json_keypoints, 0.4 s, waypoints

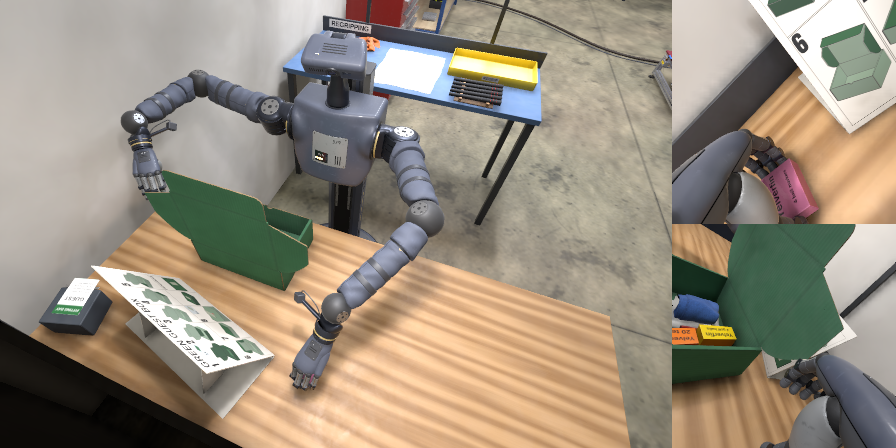R 432 -458 191, 15 14 -98, 72 66 21, 64, tips 15 8 124, 21 86 125, 4 86 125, -13 87 122, -28 89 109. L 725 176 25, 2 0 -100, -97 25 -2, 55, tips 15 -10 124, 21 -80 125, 4 -80 125, -13 -79 121, -28 -76 109. Base. Camera 970 329 962, -61 -21 -76, -35 93 2
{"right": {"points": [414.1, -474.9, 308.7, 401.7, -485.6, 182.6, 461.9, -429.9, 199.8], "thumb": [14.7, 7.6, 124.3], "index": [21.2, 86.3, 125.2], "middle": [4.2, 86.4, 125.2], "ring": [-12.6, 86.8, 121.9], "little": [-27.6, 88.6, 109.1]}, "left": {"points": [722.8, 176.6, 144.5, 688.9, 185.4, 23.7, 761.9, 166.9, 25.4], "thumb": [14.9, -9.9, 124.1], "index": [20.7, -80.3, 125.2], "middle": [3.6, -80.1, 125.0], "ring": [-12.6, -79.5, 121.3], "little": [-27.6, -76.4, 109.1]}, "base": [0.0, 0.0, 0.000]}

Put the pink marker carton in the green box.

{"right": {"points": [413.6, -474.8, 308.9, 401.3, -485.6, 182.8, 461.5, -429.8, 200.1], "thumb": [14.6, 7.7, 124.3], "index": [21.1, 86.6, 125.2], "middle": [4.3, 86.6, 125.2], "ring": [-12.6, 87.2, 121.9]}, "left": {"points": [692.0, 200.7, 196.1, 666.4, 210.2, 75.4, 723.0, 190.2, 76.8], "thumb": [14.4, -25.4, 122.5], "index": [20.7, -73.4, 125.2], "middle": [3.8, -75.3, 124.2], "ring": [-12.3, -77.2, 121.8], "little": [-27.6, -76.3, 109.1]}, "base": [0.2, 0.0, 0.000]}
